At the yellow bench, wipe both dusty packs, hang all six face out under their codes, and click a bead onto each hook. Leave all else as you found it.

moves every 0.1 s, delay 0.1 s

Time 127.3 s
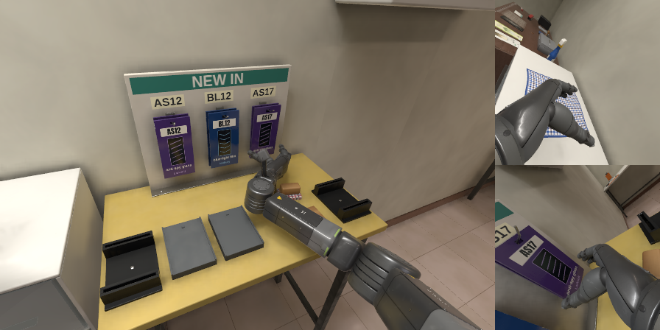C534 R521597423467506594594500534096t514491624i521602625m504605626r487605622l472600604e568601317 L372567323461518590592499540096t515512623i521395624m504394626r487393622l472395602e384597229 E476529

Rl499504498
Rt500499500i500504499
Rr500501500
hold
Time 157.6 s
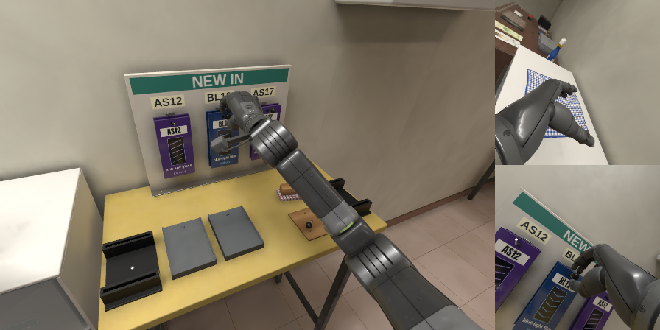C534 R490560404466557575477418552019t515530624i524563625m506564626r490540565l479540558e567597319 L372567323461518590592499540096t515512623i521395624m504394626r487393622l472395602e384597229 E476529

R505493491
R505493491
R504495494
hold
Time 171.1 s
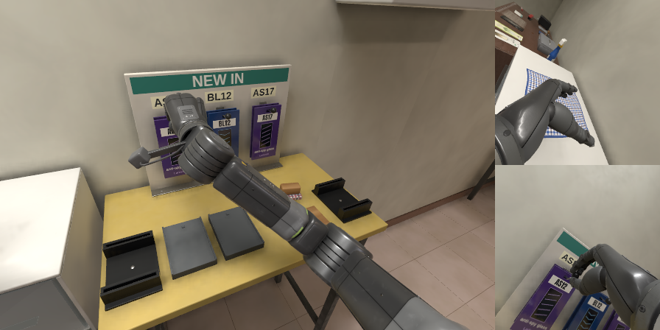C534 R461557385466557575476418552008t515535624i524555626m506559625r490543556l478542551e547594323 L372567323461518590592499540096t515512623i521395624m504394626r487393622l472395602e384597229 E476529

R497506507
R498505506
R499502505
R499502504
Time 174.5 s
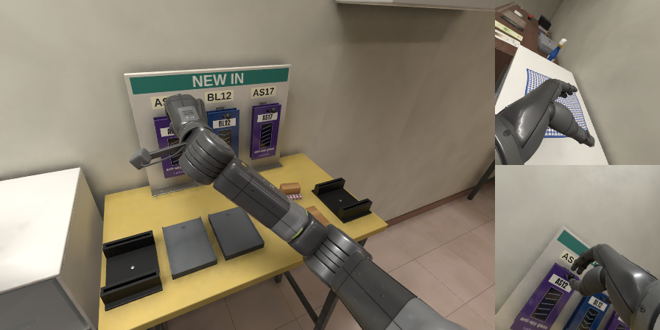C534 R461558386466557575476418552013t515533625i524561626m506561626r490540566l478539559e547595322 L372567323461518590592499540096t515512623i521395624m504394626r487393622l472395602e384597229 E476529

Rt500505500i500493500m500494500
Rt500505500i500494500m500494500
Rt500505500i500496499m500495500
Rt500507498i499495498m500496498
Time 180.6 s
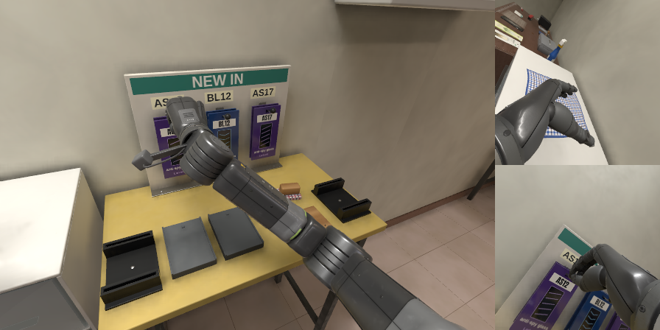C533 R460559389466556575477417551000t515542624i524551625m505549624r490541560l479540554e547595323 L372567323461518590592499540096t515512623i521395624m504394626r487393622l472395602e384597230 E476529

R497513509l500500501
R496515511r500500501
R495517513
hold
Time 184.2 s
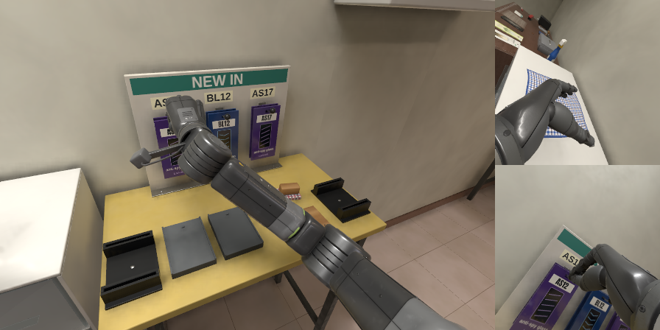C533 R459559389466557575477418552000t514541624i523547625m506548623r490541560l479541554e546595323 L372567324461517590592499540096t515512623i521395624m504394626r487393622l472395602e384597230 E476529

R496514513i498492496r499501498l500501498
R495516514r499501498l500501498
R495517515r500501498
Rr500501498
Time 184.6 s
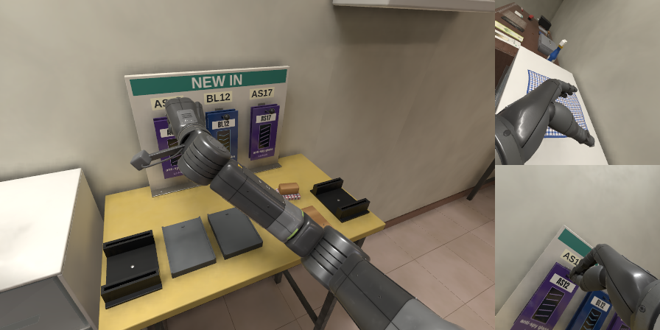C533 R459559390466556576477417551000t514542624i522547624m505546622r490542558l478542552e545595324 L372567324461517590592499540096t515512623i521395624m504394626r487393622l472395602e383597232 E476529

hold
hold
R497511509i499495498
R499506503t503514494i500498498m500499500r500499502l501499501
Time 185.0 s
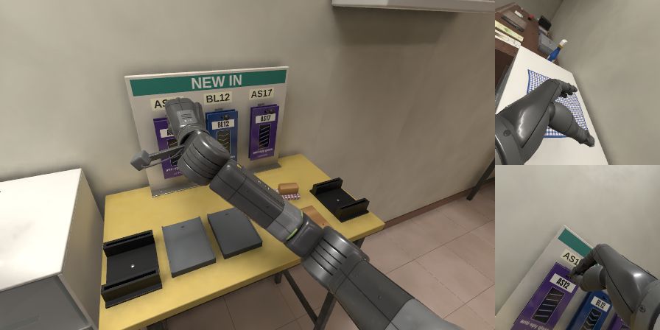C533 R458559391466556576477417551000t514542624i522547624m505546622r490543556l478542551e544596324 L372567324461517590592499540096t515512623i521395624m504394626r487393622l472395602e383597232 E476529

R500501500t502501499i501506500m501507502r500496504l501498505
R501497497t501492501i502511501m501512503r500498508l500499505
R502495495t500491501i500511500m501512503r500499507l500499504
R503494494i500507500m501512503
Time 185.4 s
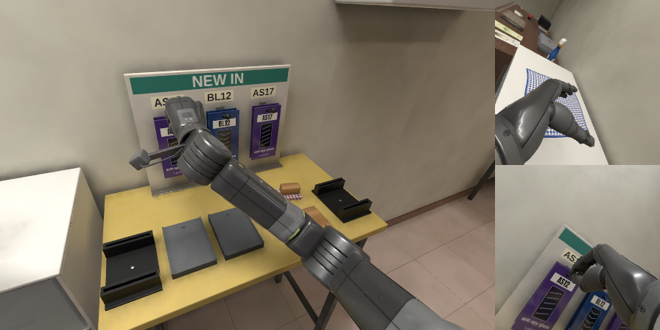C534 R460559387467557575477418553000t515541623i524552625m506550622r490540561l478540555e546595322 L372567323461518590592499540096t515512623i521395624m504394626r487393622l472395602e384597230 E476529

Rm501508502r500500502l500500502e503497502
Rm500502501r500500501
Rm500499500r500500501l500500502
hold
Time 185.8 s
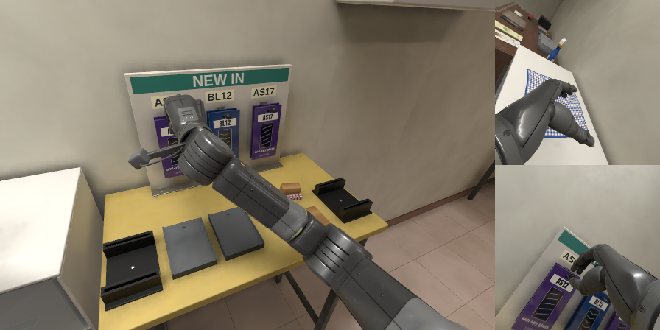C534 R460558386467557575477418552012t515534624i524559625m507562626r490540565l478540558e547594322 L372567323461518590592499540096t515512623i521395624m504394626r487393622l472395602e384596229 E476529

R501499499t500503500i500498500m500497499l501499501
Rt500505500i500496500m500495500
Ri500496500m500495500
Rt500505500i500496500m500495500
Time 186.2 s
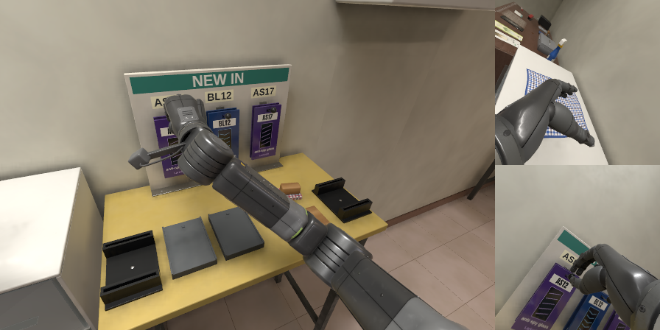C534 R460558386467557575477418552005t515537624i524556625m506557625r490540566l479539559e547594322 L372567323461518590592499540096t515512623i521395624m504394626r487393622l472395602e384596229 E476529

Rt500504500i500495500m500495500
Rt500504500m500495500
Rt501505498i499497499m500497499
Rt501513496i498494498m499494497r500500497l500501498
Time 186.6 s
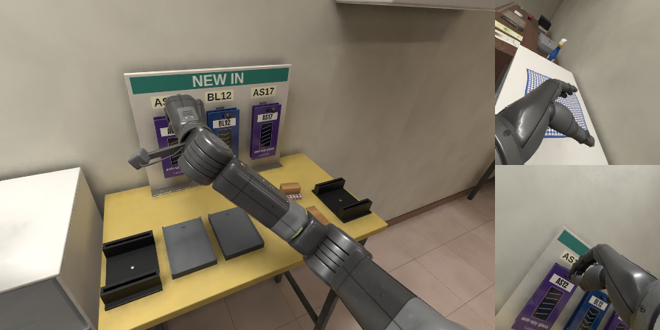C534 R460558386467557575477418552000t515541625i524552625m507552626r490540566l479539559e547594322 L372567323461518590592499540096t515512623i521395624m504394626r487393622l472395602e384596229 E476529

Rt501514495i498494498m499493497l501500497
Rt500504499i500498499m500498499r500500497l501501497
R501499500i500498499r500500497l501500498
R500500501r500500497l500500498
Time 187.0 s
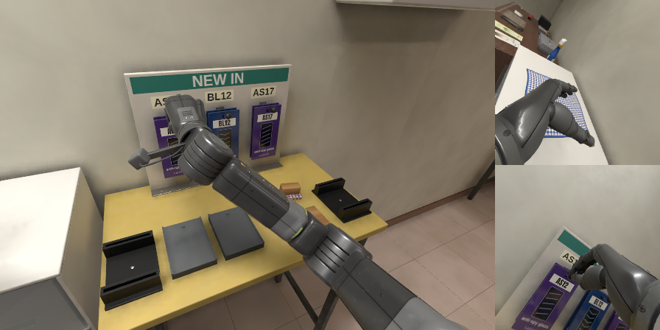C534 R460558386467557575477418552000t515543624i524551625m506551625r490540563l479540556e547594322 L372567323461518590592499540096t515512623i521395624m504394626r487393622l472395602e384597229 E476529

R500501502r500501498l500500498
R500502503l500501499
R500502503
R499504504
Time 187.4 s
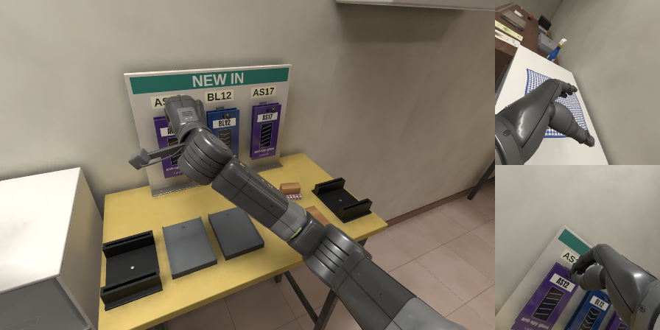C534 R460558387467557575477418552000t515543624i524551625m506551625r490541560l479540554e547594322 L372567323461518590592499540096t515512623i521395624m504394626r487393622l472395602e384597229 E476529

R499506505
R498508506
R498511508t501511496i498495498m499496499
R497513509t502519492i497491496m499493497r500501499
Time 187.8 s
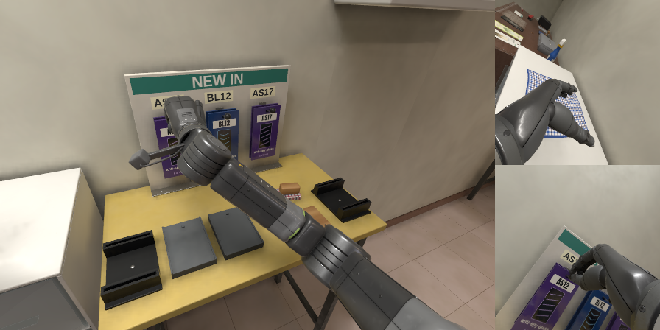C533 R459559388466556576477417551000t515542624i524551625m506549623r490541561l479541554e546595323 L372567323461517590592499540096t515512623i521395624m504394626r487393622l472395602e384597230 E476529

R497515511t502521491i497490496m499492497r500501498l500500498
R496516512r500501497
R495517514t502517493i498491497m500496499
R495517515t501511496i499494498m501499501l500501499
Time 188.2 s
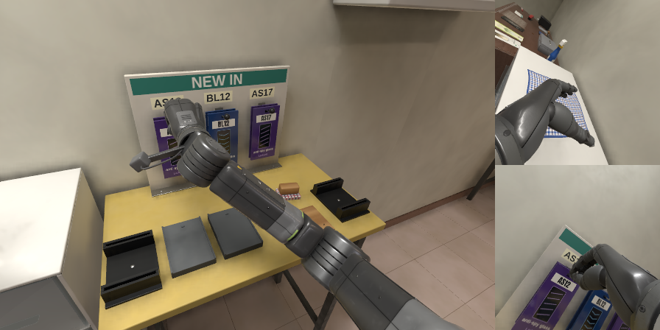C533 R458560389466556576477417551000t515545623i523551625m505546621r490542558l479541553e545596324 L372567324461517590592499540096t515512623i521395624m504394626r487393622l472395602e383597231 E476529

Rt500505499i499497499m501502503r499500500
Rt500504499r499500502l500500502
hold
R495515514m500503502
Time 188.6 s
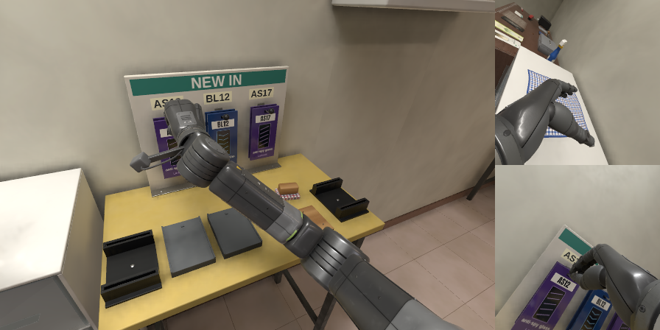C533 R458560390466555576478417551000t516545624i524552626m506545622r490542559l478541553e544596324 L372567324461517590592499540096t515512623i521395624m504394626r487393622l472395602e383597232 E476529

R497510509t499500499i499499499m500506503r500500502l500500502
R499504504t499493500i500505499m501512503r500500503
R501499501t499488501i501509500m501516504r500498506l501498504
R502494497t499487502i500508500m501517505r500498504
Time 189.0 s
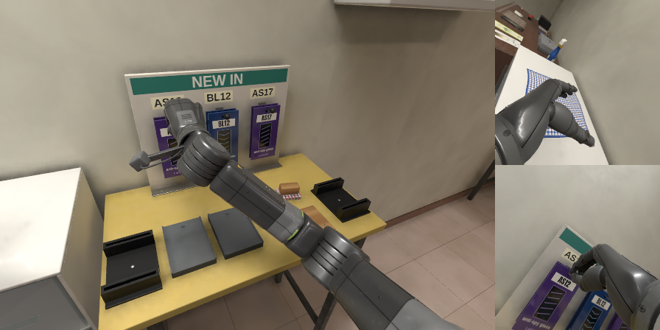C533 R459560389466557575477418552000t516544623i524554625m505546621r490542561l478541555e545596323 L372567324461518590592499540096t515512623i521395624m504394626r487393622l472395602e384597231 E476529

R503491493m501518506r500499503l501499503
R504492491t499497500m501515505
R506490490m500504501
R507490490m500497500e505495503
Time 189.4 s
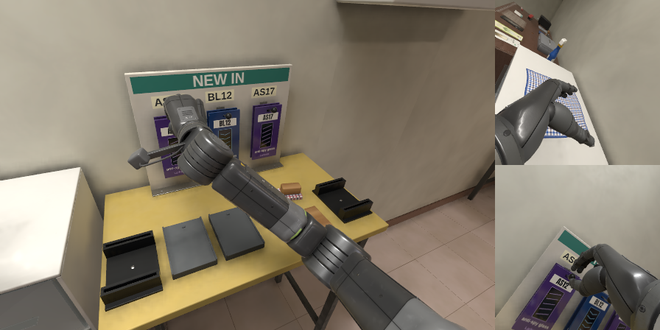C534 R461557385467557575477418552017t515532624i524561625m507566626r490540566l479539559e547595322 L372567323461518590592499540096t515512623i521395624m504394626r487393622l472395602e384596229 E476529

R505493493e505496502
Rm500497499
hold
hold
R501499499
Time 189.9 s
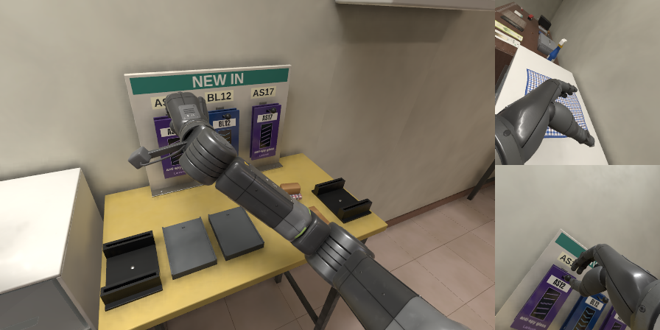C534 R462556383467557575477418552015t515532624i524562625m507562625r490540566l479539559e548594323 L372567323461518590592499540096t515512623i521395624m504394626r487393622l472395602e384597229 E476529

Rt500497500i500503500m500503500
R500500501t500491500i500509500m500509500
R498502504m500508500
R497504507
R497506508
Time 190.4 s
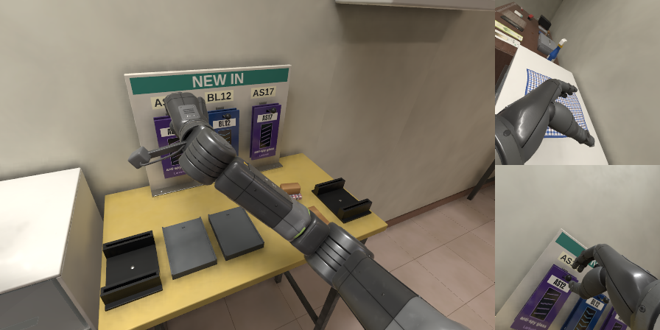C534 R461556384467557575477418552029t514525624i524569625m507569625r490540566l479539559e547594323 L372567323461518590592499540096t515512623i521395624m504394626r487393622l472395602e384597229 E476529

R497506508
R497507508
R497505508
R498505507
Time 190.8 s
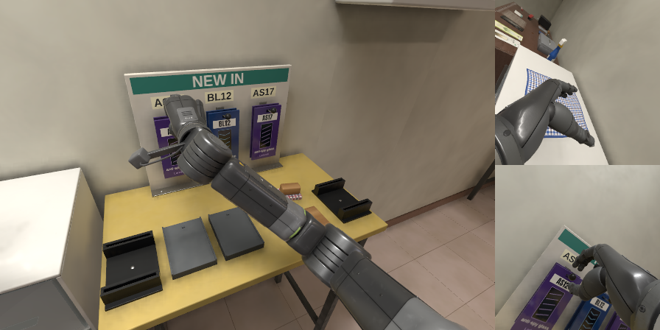C534 R460559388467557575477418552032t514523624i524570625m507570625r490540566l479539559e546594322 L372567323461518590592499540096t515512623i521395624m504394626r487393622l472395602e384597229 E476529

hold
hold
hold
hold
hold
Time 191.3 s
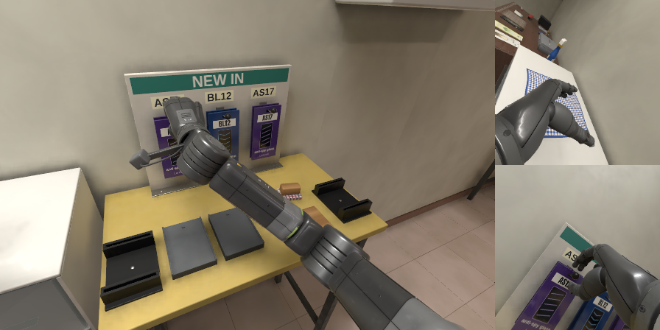C534 R459560390467557575477418552032t514523624i524570625m507570625r490540566l479539559e546595322 L372567323461518590592499540096t515512623i521395624m504394626r487393622l472395602e384597229 E476529

R501499500t501505500i500495500m500495500
hold
Ri500495500m500495500
Rt500504500i500495500m500495500
Ri500495500m500495500
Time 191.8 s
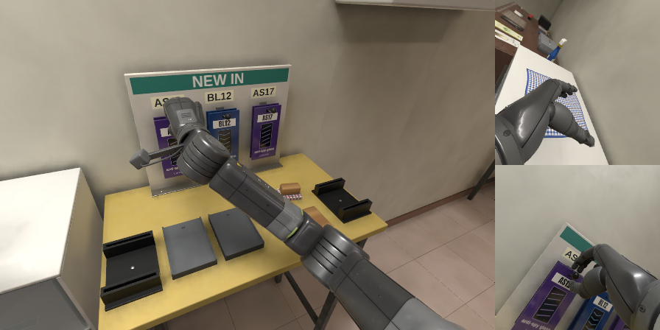C534 R459561390467557575477418552022t515528624i524565625m507565625r490540566l479539559e546595322 L372567323461518590592499540096t515512623i521395624m504394626r487393622l472395602e384597229 E476529

Rt500503500i500495500m500495500
Rt500503500i500495500m500495500
Rt500504500i500495500m500495500
R501499499t500504500i500494500m500500499
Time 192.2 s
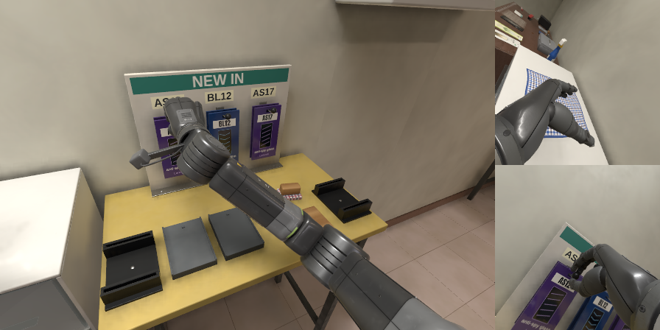C534 R459560390467557575477418552013t515532624i524559626m507560626r490540566l479539559e546595322 L372567323461518590592499540096t515512623i521395624m504394626r487393622l472395602e384597229 E476529

Rt500499500i500494500m500501499
hold
Rt500505499i499498499m499495499
Rt501510497i499497497m499493498r500500497l500500498
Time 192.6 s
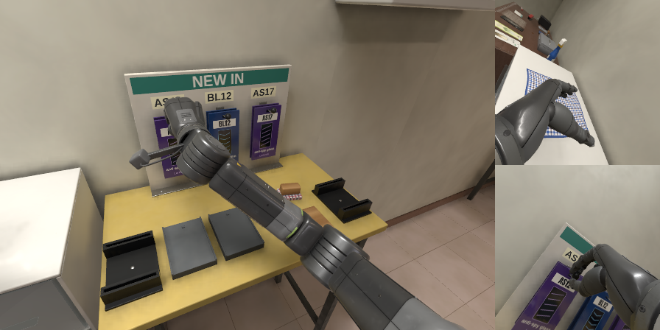C534 R459560390467557575477418552011t515531624i524554626m507561625r490540566l479539559e546595322 L372567323461518590592499540096t515512623i521395624m504394626r487393622l472395602e384597229 E476529

Rt500507499i499499499m500495499
Ri499498499m500495499r500500497l501500497
Rt500507498i499497499m500494498r500500497
Rt500508497l501501498
